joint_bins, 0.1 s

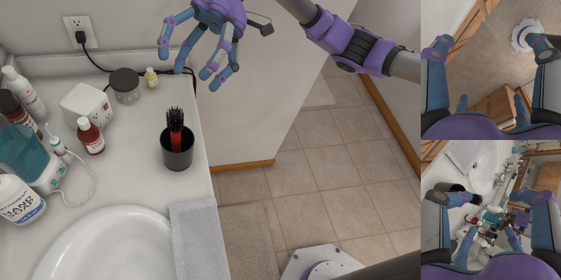R joints 41 55 81 -116 104 148, 680 -469 1250, 55 65 -52, 78 -18 60, 115, tips 0 -67 179, 67 0 179, 0 67 179, -67 0 179. L joints -1 137 118 -70 81 -93, 444 406 1199, 0 0 -100, 0 -100 0, 195, tips 0 110 179, 110 0 179, 0 -110 179, -110 0 179. Camera 760 3 1727, -16 -51 -85, -98 18 8

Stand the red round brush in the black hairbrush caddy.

134 126 126 118 138 124 151 128 128 128 128 128 128 128 128 128 128 128 128 128 128 128 128 128 128 255 128 128 128 128 128 128 128 128 128 128 128 128
